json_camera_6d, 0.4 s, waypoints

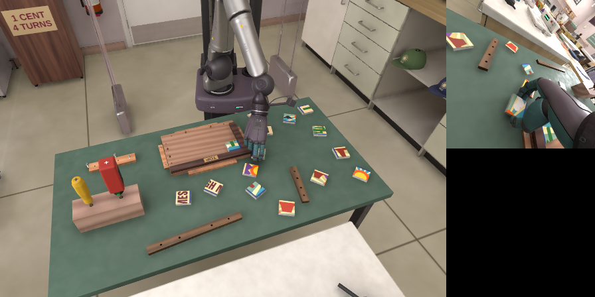R 128 11 1095, 0 69 73, -19 71 -68, 43, tips 15 18 124, 24 76 125, 7 76 125, -10 40 62, -21 39 56. Base. Camera 1675, 0 -69 -73
{"arm": {"position": [0.128, 0.011, 1.095], "rotation": [0.982, 0.136, -0.129, -0.187, 0.713, -0.676], "gripper": 0.043, "thumb": [0.015, 0.018, 0.124], "index": [0.024, 0.076, 0.125], "middle": [0.007, 0.076, 0.125], "ring": [-0.010, 0.040, 0.062], "little": [-0.021, 0.039, 0.056]}, "base": [0.000, 0.000, 0.000]}

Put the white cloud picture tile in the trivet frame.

{"arm": {"position": [0.107, -0.017, 1.068], "rotation": [0.995, -0.076, 0.065, 0.100, 0.722, -0.684], "gripper": 0.028, "thumb": [0.016, 0.032, 0.122], "index": [0.023, 0.068, 0.124], "middle": [0.006, 0.069, 0.123], "ring": [-0.010, 0.041, 0.058], "little": [-0.021, 0.040, 0.054]}, "base": [0.000, 0.000, 0.000]}
